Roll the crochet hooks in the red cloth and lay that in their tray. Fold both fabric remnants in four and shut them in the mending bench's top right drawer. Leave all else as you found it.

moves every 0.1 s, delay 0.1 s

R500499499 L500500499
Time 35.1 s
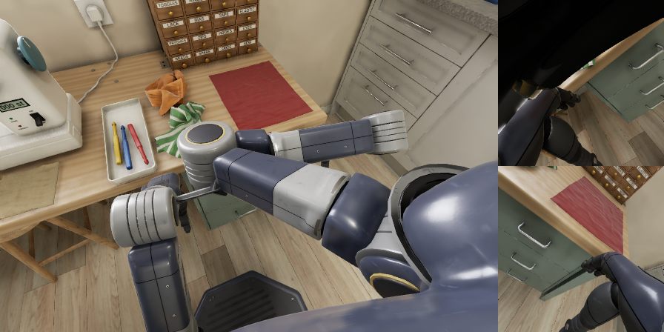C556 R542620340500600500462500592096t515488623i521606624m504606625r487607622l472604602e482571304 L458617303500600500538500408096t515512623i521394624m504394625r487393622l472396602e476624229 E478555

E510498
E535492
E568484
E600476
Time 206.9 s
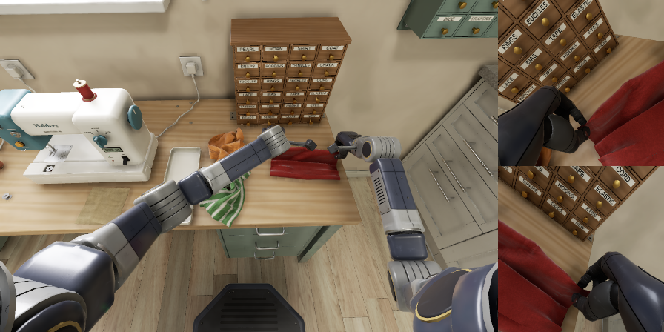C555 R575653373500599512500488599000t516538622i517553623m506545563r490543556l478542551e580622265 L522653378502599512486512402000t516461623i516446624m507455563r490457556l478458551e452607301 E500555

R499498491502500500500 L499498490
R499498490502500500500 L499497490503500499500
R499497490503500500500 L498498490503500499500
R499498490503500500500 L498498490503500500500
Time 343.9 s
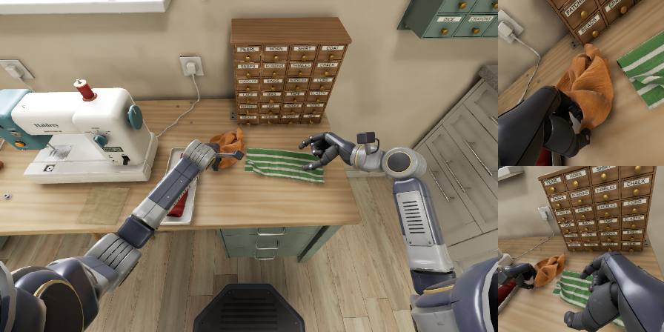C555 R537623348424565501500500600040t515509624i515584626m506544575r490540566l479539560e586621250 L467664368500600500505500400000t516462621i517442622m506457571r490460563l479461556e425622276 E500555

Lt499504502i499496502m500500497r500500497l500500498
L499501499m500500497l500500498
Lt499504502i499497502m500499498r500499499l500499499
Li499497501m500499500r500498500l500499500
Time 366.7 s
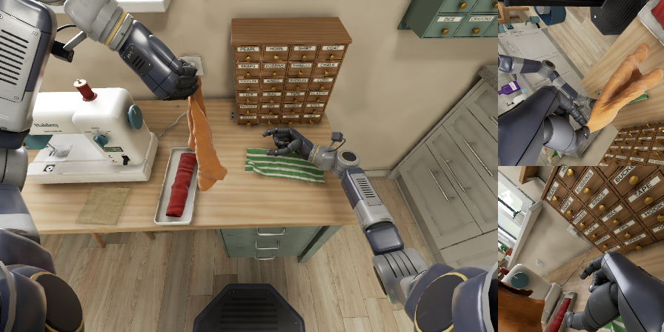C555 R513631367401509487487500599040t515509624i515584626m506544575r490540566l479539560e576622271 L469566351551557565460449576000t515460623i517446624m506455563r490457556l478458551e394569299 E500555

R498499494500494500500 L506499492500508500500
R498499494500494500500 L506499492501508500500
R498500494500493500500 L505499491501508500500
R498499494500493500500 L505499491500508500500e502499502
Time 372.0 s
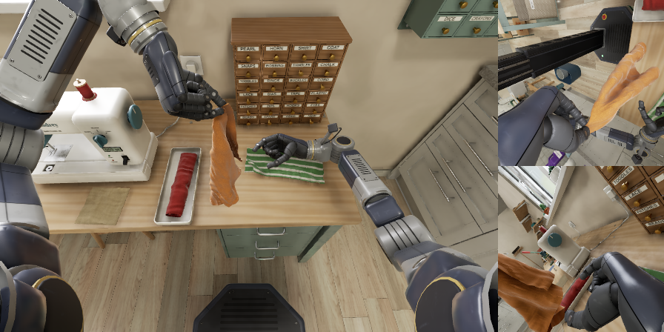C555 R508629352416509446446500584035t515512624i515581626m506544574r490540566l479539559e578614284 L484565332581556519517447583000t515460623i517446624m506455563r490457556l478458551e401563306 E500555

R501490491501515499500t500509499i500492499m500500497r500501498l500500498
R500490491501515499500t500501500i500498500m500499500r500501500l499500500
R499490491500515499500t500507499i500492499m500500499r500500499l500500499
R499490491500515498500t500499500i500501500m500500502r500500501l501500501
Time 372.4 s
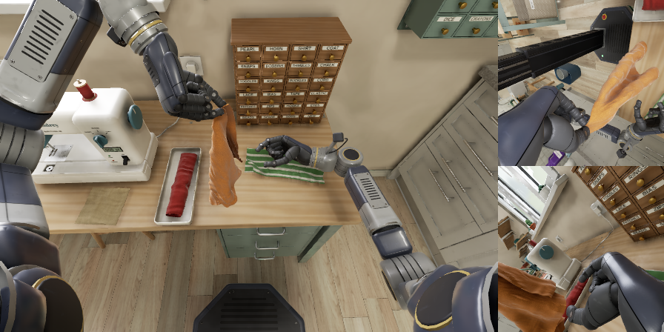C555 R508625350407511466466501594028t515517624i515576625m506543573r490541565l478539559e579621268 L483565332581556519517447583000t515460623i517446624m506455563r490457556l478458551e400563306 E500555

R499490490501515498500t500501500i500499500l501500501
R498491490501515499500
R497491490500515499500t500499500i500501500
R493491490500515498500t500504500i500496500m500500499
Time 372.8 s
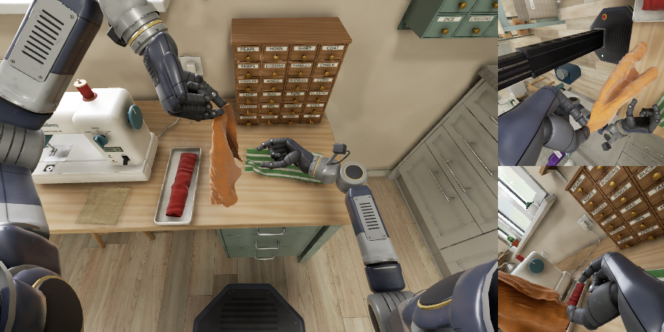C555 R507622347402514489489501599026t515518624i515575625m506544574r490540566l479539560e570628252 L484565332581556519517447583000t515460623i517446624m506455563r490457556l478458551e401563306 E500555

R489491490501515498500t500502500i500498500m499500500
R488492491501513498500t500504500i500496500e425498477
R487493492500511498500t500501500i500499500m500500501e432491483
R489496494500509499500t500504500i500496500m501500500
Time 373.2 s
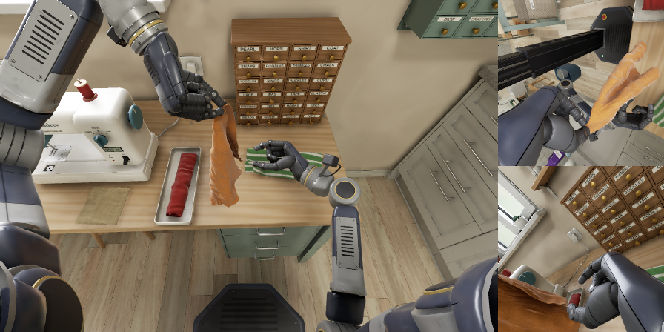C555 R503618345402516510510500599022t515521624i515572625m506543574r490540566l479539560e542630239 L483565332581556519517447583000t515460623i517446624m506455563r490457556l478458551e401563306 E500555

R492498495500506499500t499500500i499500500
Rt500499500i500501500
R500499498
Rm499500500
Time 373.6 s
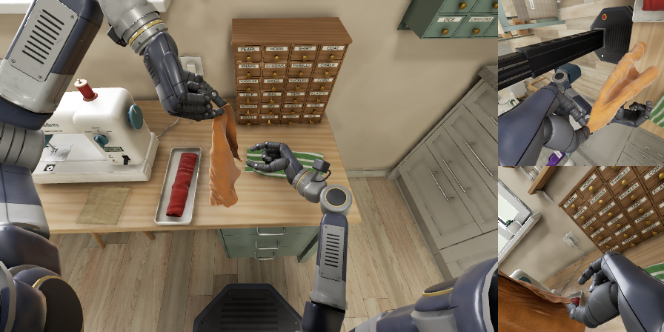C555 R501617344403518518518500598021t515522624i515572625m507543574r490540566l479539560e527626235 L484566332581556519517447583000t515460623i517446624m506455563r490457556l478458551e401563306 E500555

hold
hold
hold
hold
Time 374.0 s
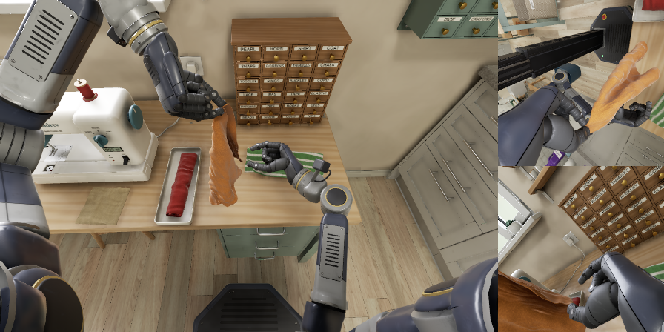C555 R500617343403518517518500598022t515521624i515572625m506543574r490540566l479539560e527626235 L484566332581556519517447583000t515460623i517446624m506455563r490457556l478458551e401563306 E500555

hold
hold
hold
hold
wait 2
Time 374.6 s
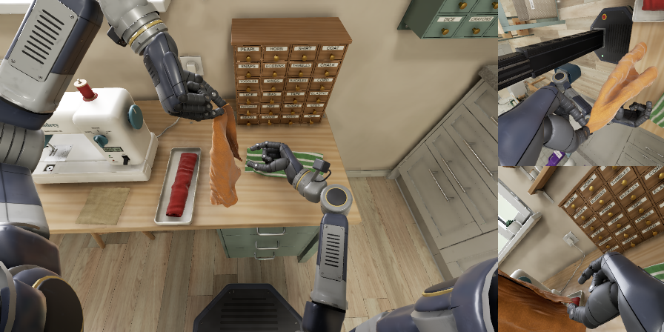C555 R500617343403518517517500598022t515521624i515572625m506543574r490540566l479539560e527626235 L484566332581556519517447583000t515460623i517446624m506455563r490457556l478458551e401563306 E500555

hold
hold
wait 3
R499500499
R497500499
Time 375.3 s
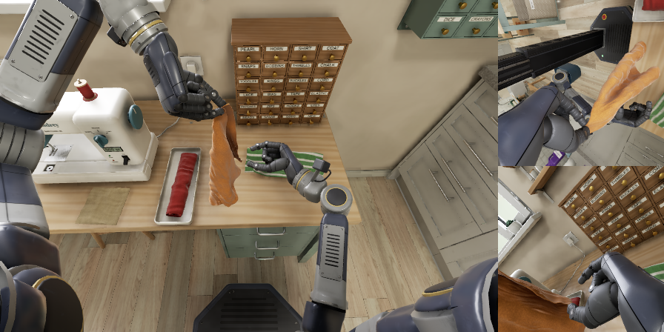C555 R500617344403518517518500598022t515521624i515572625m506543574r490540566l479539560e527626235 L484566332581556519517447583000t515460623i517446624m506455563r490457556l478458551e401563306 E500555

R494500499
R492500499
R490500499
R489500499
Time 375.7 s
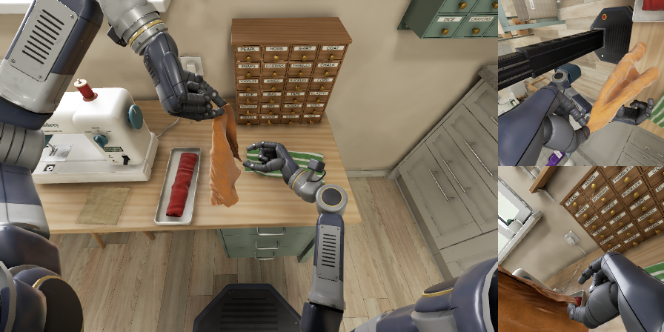C555 R497617344403518517517500598022t515521624i515572625m506543574r490540566l479539560e527626234 L484566332581556519517447583000t515460623i517446624m506455563r490457556l478458551e401563306 E500555

R488501499
R488501499
R490500499
R492500499e495498500
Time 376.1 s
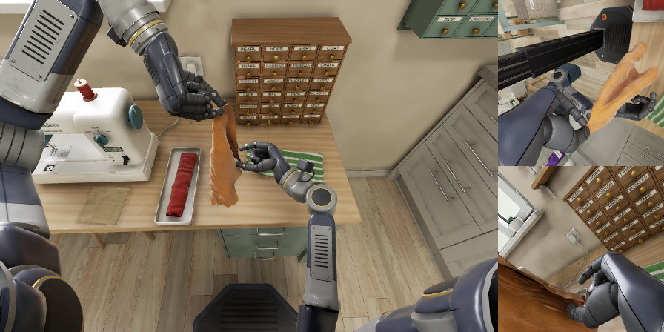C555 R492618344403518517517500598022t515521624i515572625m506543574r490540566l479539560e526626233 L484566332581556519517447583000t515460623i517446624m506455563r490457556l478458551e401563306 E500555

R494500499
R496500499
R498500499
hold
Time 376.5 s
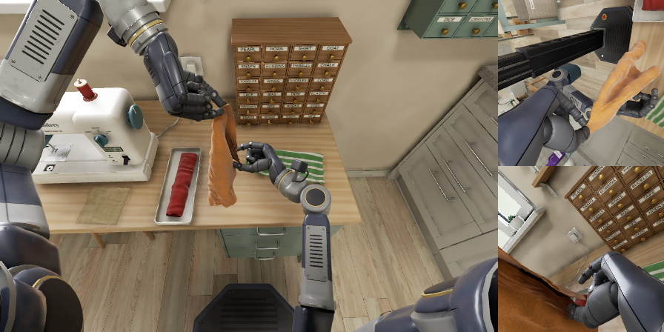C555 R489618344403518517518500598022t515521624i515572625m506543574r490540566l479539560e524625233 L484566332581556519517447583000t515460623i517446624m506455563r490457556l478458551e401563306 E500555

hold
hold
hold
hold
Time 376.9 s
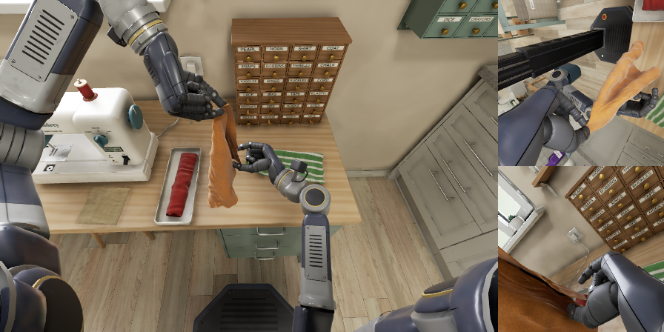C555 R489618344403518517518500598022t515521624i515572625m506543574r490540566l479539560e524625233 L484566332581556519517447583000t515460623i517446624m506455563r490457556l478458551e401563306 E500555

R502499499
hold
hold
hold
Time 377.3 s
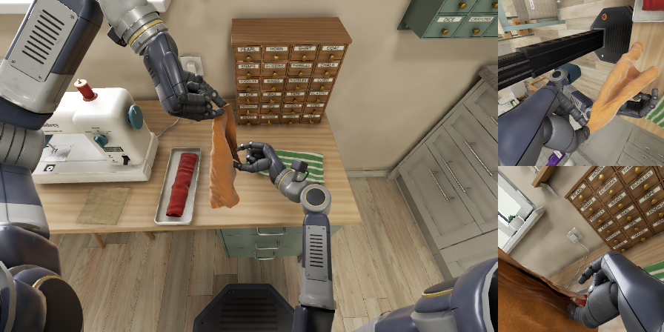C555 R490618344403518517517500598022t515521624i515572625m506543574r490540566l479539560e524625233 L484566332581556519517447583000t515460623i517446624m506455563r490457556l478458551e401563306 E500555

hold
hold
hold
hold
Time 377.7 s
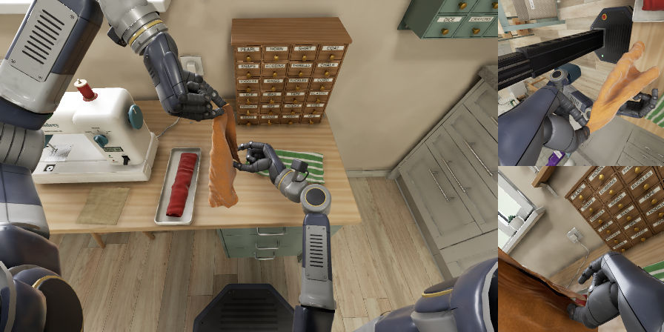C555 R490618344403518517517500598022t515521624i515572625m506543574r490540566l479539560e524625233 L484566332581556519517447583000t515460623i517446624m506455563r490457556l478458551e401563306 E500555

hold
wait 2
Rt500501500i500499500
Rt500503500i500497500
R500500499500500501500t500500501i499500500
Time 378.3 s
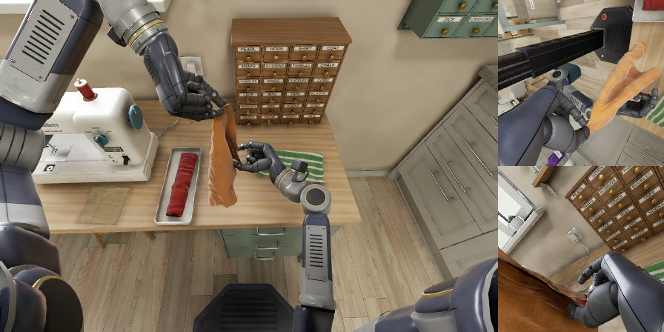C555 R490618344403518517517500598021t515522624i516572625m506543574r490540566l479539560e524625233 L484566332581556519517447583000t515460623i517446624m506455563r490457556l478458551e401563306 E500555

Rt500504500i500496500
Rt499500500i499500500
Rt500503500i500498500
R500499498t501508498i501493498m500500499r500500499l500500499
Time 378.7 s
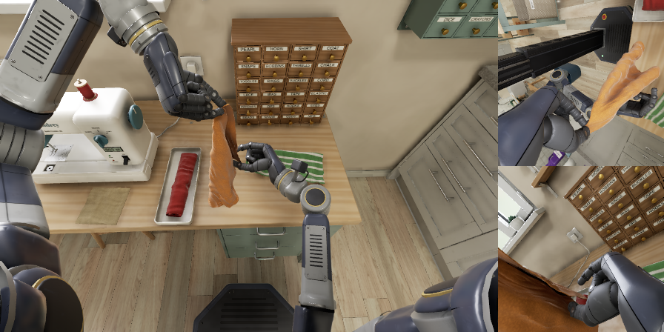C555 R490618344403517517518500598018t515524624i515570625m506543574r490540566l479539560e524625233 L484566332581556519517447583000t515460623i517446624m506455563r490457556l478458551e401563306 E500555

R499499498t500505500i500495500m500500501r500499500l500500501
R499500499t500504500i500495500m500500501l500500501
R499500499i500493501r500500501l500500501
Rt500503500i500496500
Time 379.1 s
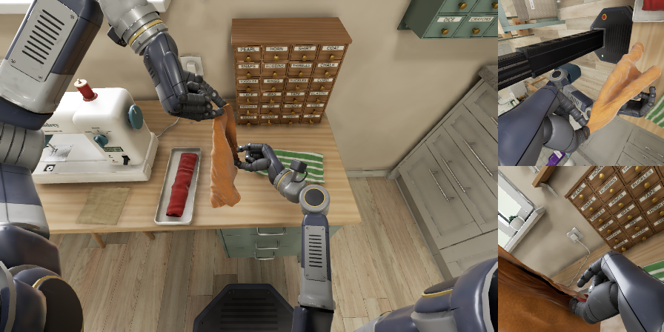C555 R489618344403517517517500598009t515530624i516565625m506543574r490540566l479539560e524625233 L484566332581556519517447583000t515460623i517446624m506455563r490457556l478458551e401563306 E500555

R499500499t500503500i500495500l500500499
Rt499504500i500495500
Rt499504500
Rt500504500i501495500
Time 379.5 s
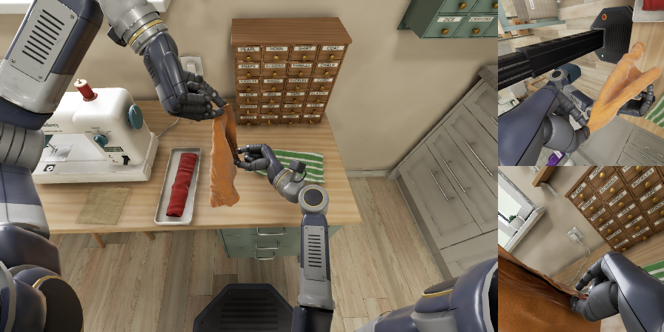C555 R488618344403517517517500598002t515533624i516558626m506543574r490540566l478539559e524625233 L484566332581556519517447583000t515460623i517446624m506455563r490457556l478458551e401563306 E500555

Rt500504500i501495500
Rt500504500i500495500
Rt500504500i500495499
Rt500504500i501494498
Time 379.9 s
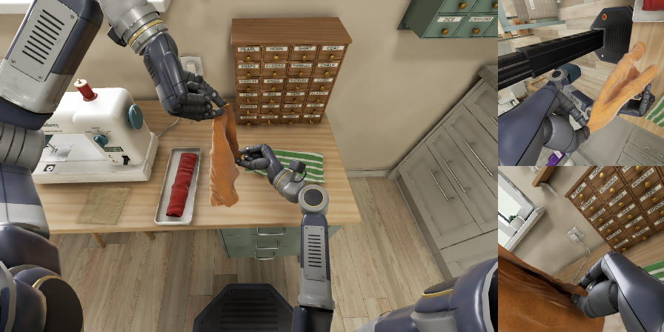C555 R489618344403517517517500598000t515537624i516553626m506543574r490540566l478539559e524625233 L484566332581556519517447583000t515460623i517446624m506455563r490457556l478458551e401563306 E500555

Rt500506500
Rt500507500
Rt501508497i501494498m500500499r500500499
Rt501514494i502487495m500500497r500500497l501500498
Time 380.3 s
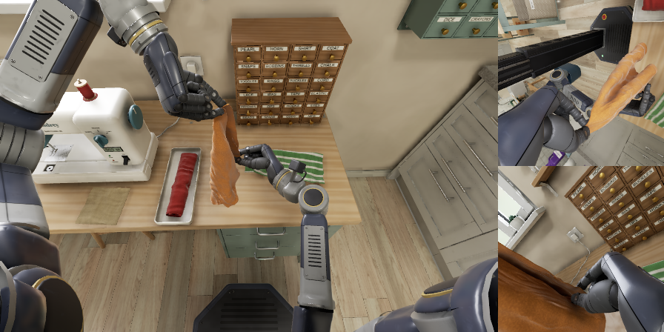C555 R489618344403517517517500598000t515539626i517553626m506543574r490540566l478539559e524625233 L484566332581556519517447583000t515460623i517446624m506455563r490457556l478458551e401563306 E500555

Rt502520491i503480492
Rm500500497r500500497l501501497
Rm500500497r500500497
Rm500500497r500500497l501500498
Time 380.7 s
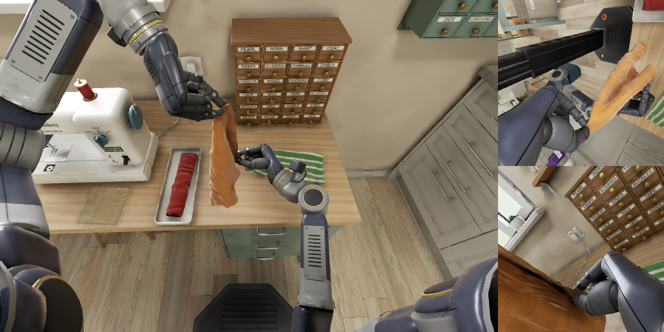C555 R489618344403517517517500598000t514540624i519551626m506543571r490540563l479540557e524625233 L484566332581556519517447583000t515460623i517446624m506455563r490457556l478458551e401563306 E500555

Ri501482492m500500497r500500497l500500498
Rm501500497r500500497l500500498
Rt503519493m501500497l500500498
Rm500500497r500501497l500501498
Rm500500497l500501498
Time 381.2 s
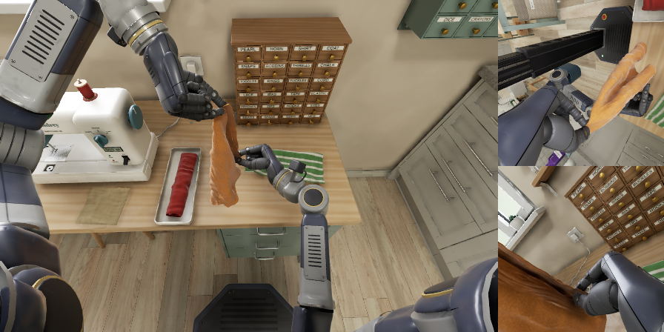C555 R489618344403517517517500598000t513540624i517551625m507543566r490540559l479540553e524625233 L484566332581556519517447583000t515460623i517446624m506455563r490457556l478458551e401563306 E500555

Rm500501498
Rm500501498r500501499l500501499
Rm500501499l500501499
Rr499501499
R503499498500500499500r499501499 L501500499
R506499498501500497500r499502499 L500501499
R511498497502500494500 L500503499
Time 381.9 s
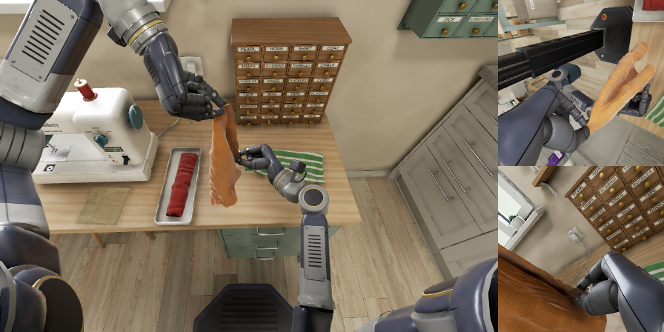C555 R489618344403517517518500598000t513540624i517551626m507545563r490542556l478542551e524625233 L484566333581556519517447583000t515460623i517446624m506455563r490457556l478458551e401563306 E500555

R516497496503500492500 L499504499
R520496495503501490500 L498505500
R522495494504501489500 L498506500
R522493494504501488500 L498506500
